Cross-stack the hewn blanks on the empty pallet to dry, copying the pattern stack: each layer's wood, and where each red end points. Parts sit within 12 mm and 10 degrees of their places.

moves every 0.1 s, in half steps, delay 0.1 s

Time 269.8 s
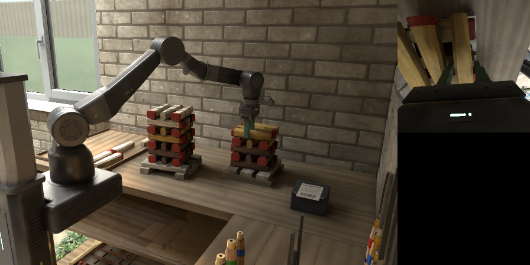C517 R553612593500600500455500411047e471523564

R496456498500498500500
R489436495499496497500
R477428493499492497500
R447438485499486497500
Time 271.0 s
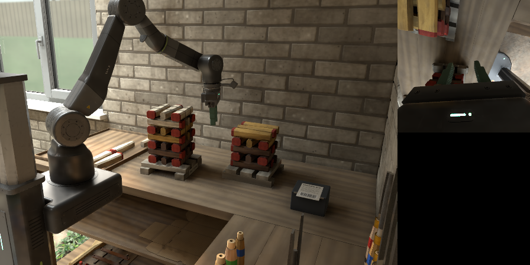C517 R513596581507600499485500401047e439489550

R394508475499480497500
R394506479500480496500
R394508484500480496500
R394510493499480497500
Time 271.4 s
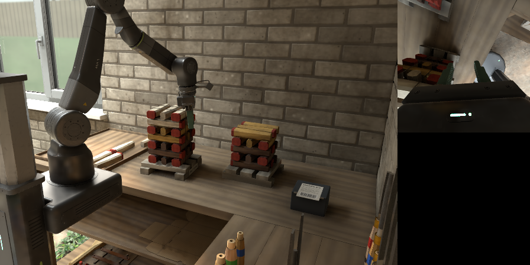C517 R490597576511599501501500400047e423481543

R394510506499482497500
R395510518500482496500
R396510525500480496500
R399510533502480496500
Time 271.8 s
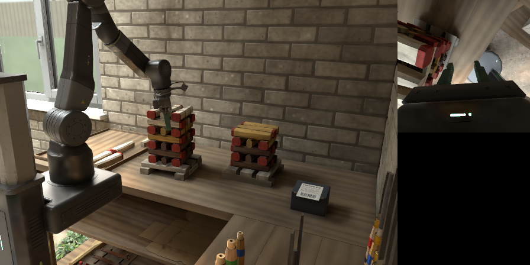C517 R467600578514599502515500401047e409476538

R401512538501480498500
R402514541501480498500
R405516544502480496500
R406522547504480497500
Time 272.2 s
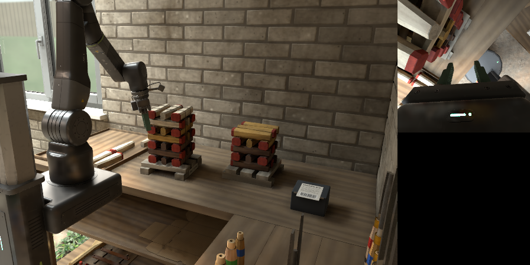C517 R445603586517599504530499405047e400475536

R407526548503480499500
R409530549501480498500
R410532552504480497500
R410536552504480497500
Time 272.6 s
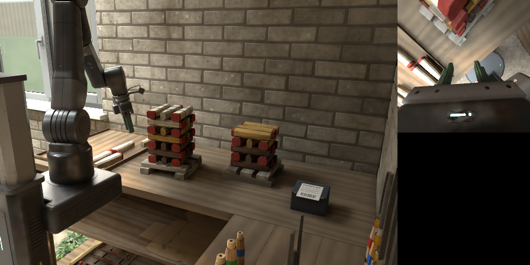C517 R425609596519598508545499411047e395476541

R413536551504480497500
R412538552503480499500
R412538552503480499500
R414538553504480497500
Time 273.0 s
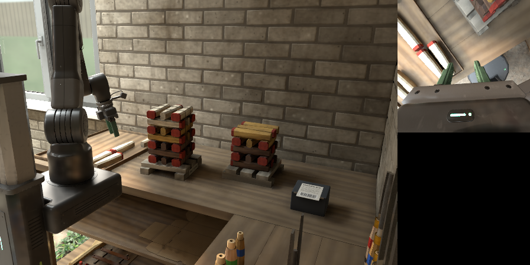C517 R406617607519597513558499418047e388479553

R414538553504480497500
R412538552504480497500
R412538552503480499500
R414540553503480499500
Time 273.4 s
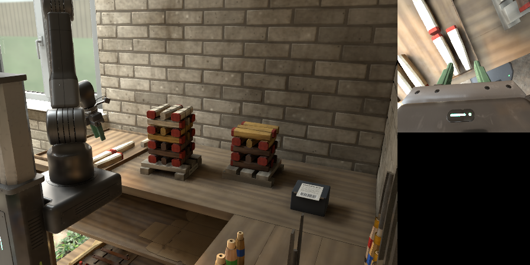C517 R386625618520596518570499428047e376486566

R414540552505480498500
R413538551505480498500
R413536551504480500500
R414538552504480500500
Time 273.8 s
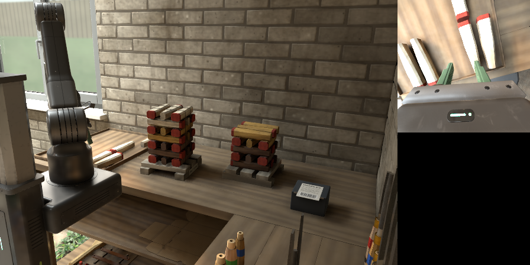C517 R367634629519595523580499440047e364494576

R415538550504480497500
R416536548504480497500
R420532545504480500500
R438526536504484500500
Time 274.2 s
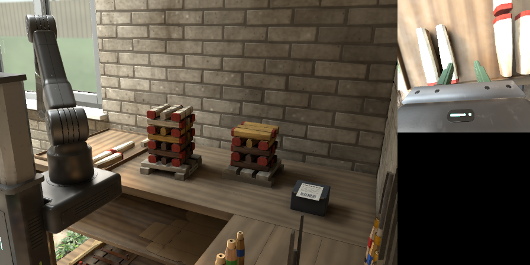C517 R348642640516595528588499452047e352505582

R457518524503490499500
R479508512502494501500
hold
hold
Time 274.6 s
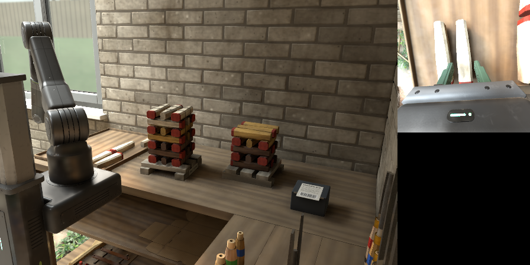C517 R339646645514594531591500459047e346511585

hold
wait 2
R504498497
hold
hold
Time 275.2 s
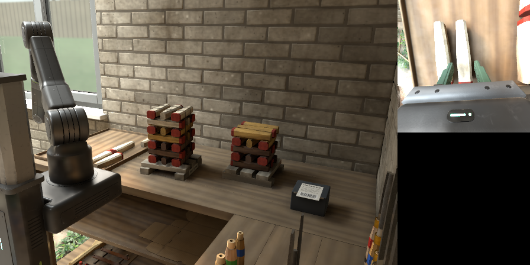C517 R340646645514594531591500459047e346511585

hold
R505516503
R507534508
R507542512
R507540512
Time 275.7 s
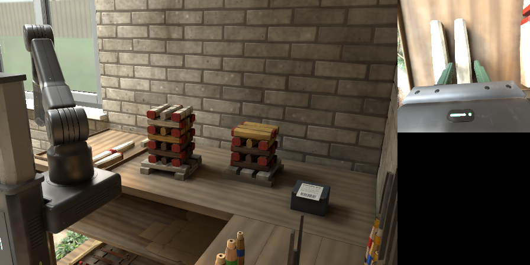C517 R341651646514594531591500459047e346514588

R506530510
R505516504
hold
R503500499
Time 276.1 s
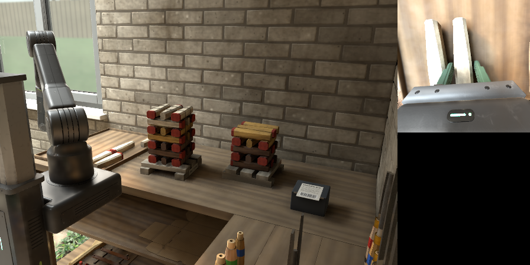C517 R342656648514594531591500459047e345519592

hold
R501500498500500500479
hold
hold
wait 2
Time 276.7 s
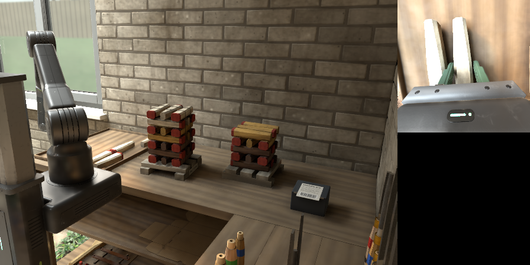C517 R342657648514594531591500459039e345519593

hold
hold
R501498498
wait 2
R501478498
R501454498
R506426496
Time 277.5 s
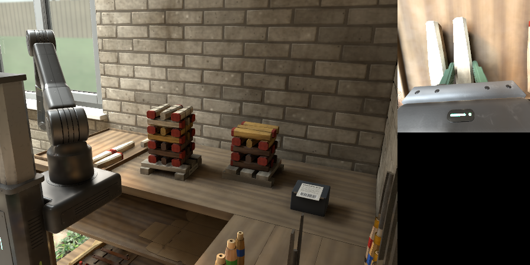C517 R342654649514594531591500459039e345518592

R516408495
R539404488
R561412485
R578422482
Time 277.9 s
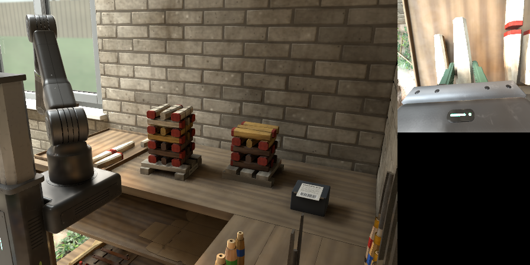C517 R348635647514594531591500459039e352505582

R585430482
R588436481
R588440479501502498500
R591442478
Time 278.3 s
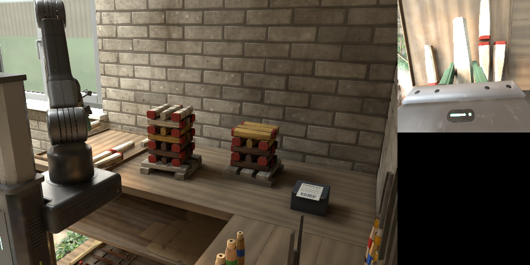C517 R366620643514594531591500459039e366492573

R593442479
R593442479
R593444479
R593444479
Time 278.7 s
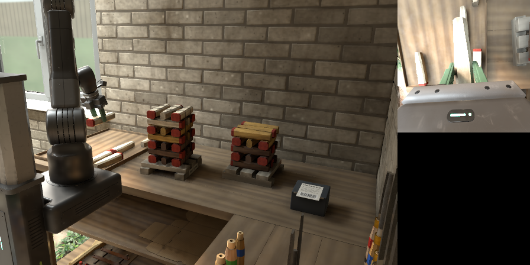C517 R386608639514594531591500458039e378484562

R594444477
R593444479
R595444480
R595444480
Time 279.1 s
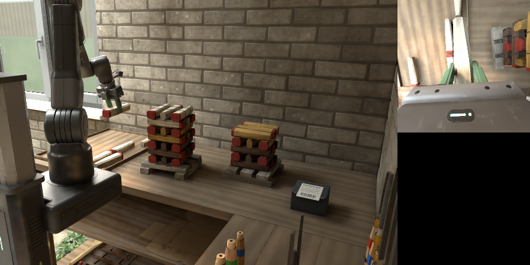C517 R407596634514594531591500458039e388478551

R596446478500502500500
R596448478
R596450478
R599456480
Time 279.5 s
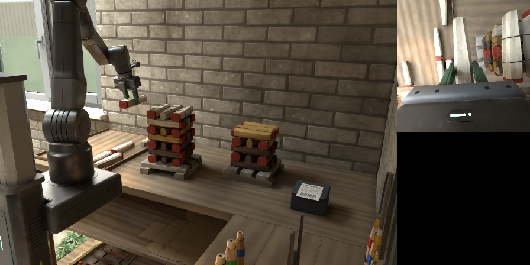C517 R428584630514594531591501458039e394476541

R602462479
R603472477
R604482475
R606490474
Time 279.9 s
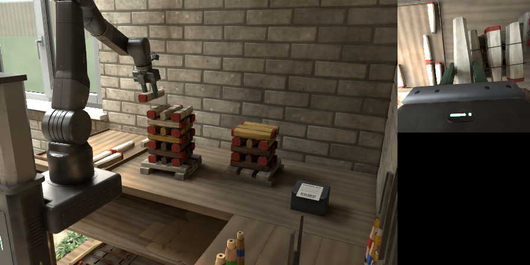C517 R450577625514594531591501458039e399475538

R608496475499502497500
R606498474
R606500474
R606502474
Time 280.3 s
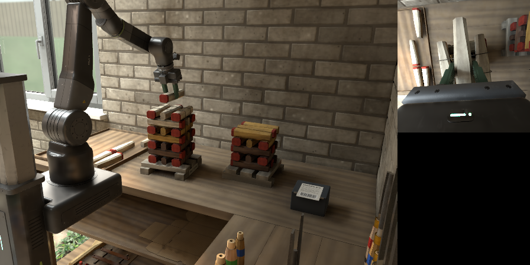C517 R473577620515594531590500457039e407477542

R604506473
R604508473
R604510475500502500500
R604514475
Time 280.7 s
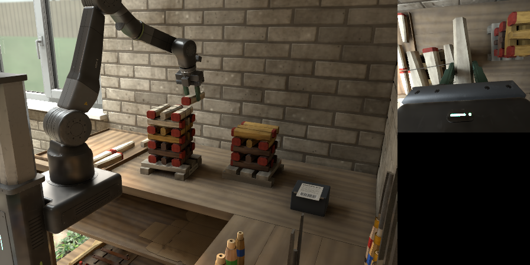C517 R497579614515594531590500457039e419481547

R602516474
R602518474
R602520474
R602522474
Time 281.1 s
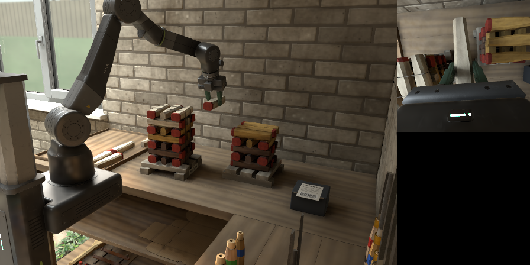C517 R520583609514594531590500457039e434488552

R599522475
R599522475
R601522476
R601522476501502498500
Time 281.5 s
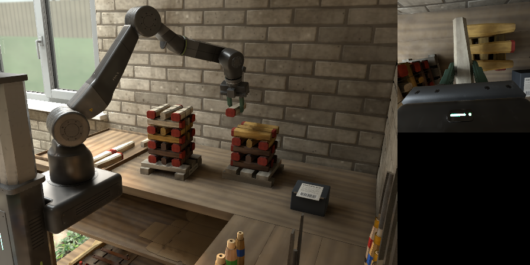C517 R543588604514594530590500457039e451498554

R599522475
R596522476
R591520478
R571516482
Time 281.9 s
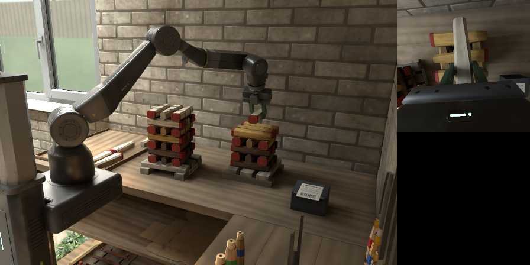C517 R566594599515594531590500456039e468514556

R549510486
R521502493
R504498497
hold
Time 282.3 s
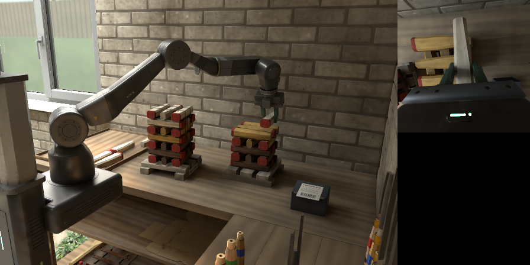C517 R575596597515594531590500456039e477525556

hold
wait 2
R496496500
R493496501
hold
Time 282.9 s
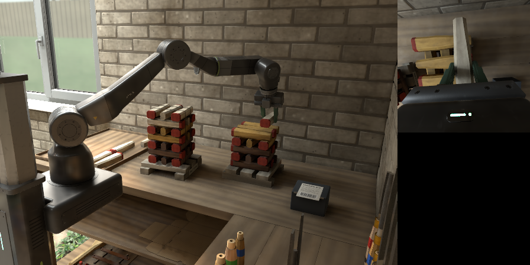C517 R575596597515594531590500456039e477525556

hold
hold
R496516498
R497534496
R499532497
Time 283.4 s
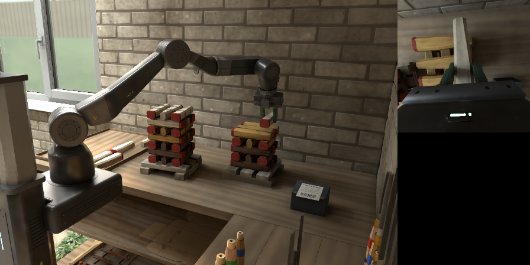C517 R574598597515594531590500456039e477525556

R498520499500500500510
R496506500500500500508
hold
hold
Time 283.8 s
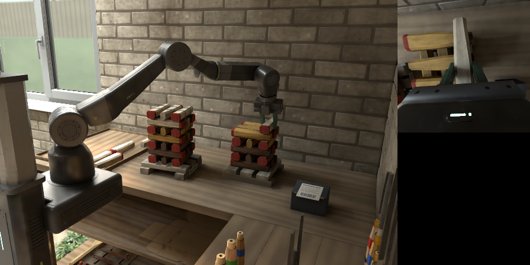C517 R575603597515594531590500456040e477527556

hold
hold
hold
hold
R496478498
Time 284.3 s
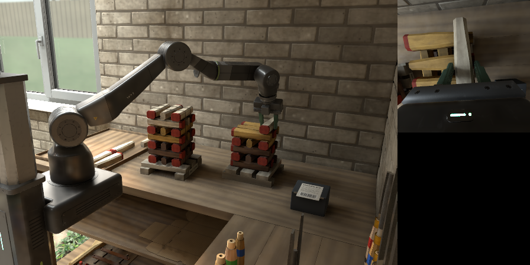C517 R575603597515594531590500456047e477527556

R496456498
R490436497
R478432494
R452444490498500499500
